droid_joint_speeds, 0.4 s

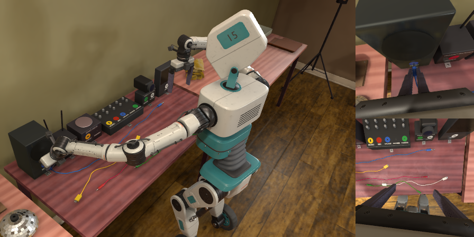R joints 112 8 -80 90 -68 102 -93, 371 26 298, 0 0 -100, 0 -100 0, 128. L joints 24 83 -29 53 102 -53 -28, 454 756 70, 52 10 -85, 20 -98 0, 13. Torso joints 321. Base. Camera -583 1074 1180, 52 -59 -61, -68 -72 11

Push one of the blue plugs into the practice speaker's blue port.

[0.00, 0.00, 0.00, 0.00, 0.00, 0.00, 0.00, 0.00, 0.14, -0.10, 0.03, -0.09, -0.12, -0.05, -0.03, 1.00, 0.000, 0.000, 0.000, 0.000]
